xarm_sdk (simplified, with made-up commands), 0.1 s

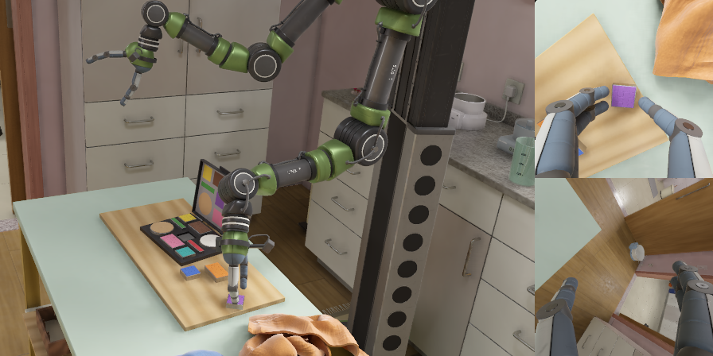R 756 -207 341, 77 -1 -64, 62 -23 75, 126, tips 0 -75 146, 12 74 147, -12 74 147. L 456 437 51, -9 3 -100, 27 96 0, 41, tips 0 29 145, 12 -28 147, -12 -28 147. Camera 681 1605 871, -21 -89 -41, -98 19 9
right.set_servo_cartesian([756.0, -207.2, 341.1, 130.2, -10.0, 81.1])
right.set_gripper_position(850)
right.move_thumb(0.0, -74.9, 145.6)
right.move_index(11.5, 73.7, 146.7)
right.move_middle(-11.5, 73.7, 146.7)
left.set_servo_cartesian([455.7, 437.1, 51.0, -180.0, -5.6, 164.3])
left.set_gripper_position(274)
left.move_thumb(0.0, 29.3, 145.3)
left.move_index(11.5, -28.4, 146.8)
left.move_middle(-11.5, -28.5, 146.6)

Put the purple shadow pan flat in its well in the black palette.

right.set_servo_cartesian([756.0, -207.1, 340.9, 130.2, -10.0, 81.1])
right.move_index(11.5, 73.6, 146.7)
right.move_middle(-11.5, 73.6, 146.7)
left.set_servo_cartesian([456.5, 437.3, 40.3, -180.0, -5.6, 164.3])
left.set_gripper_position(326)
left.move_thumb(0.0, 33.2, 145.2)
left.move_index(11.5, -32.3, 146.8)
left.move_middle(-11.5, -32.4, 146.6)
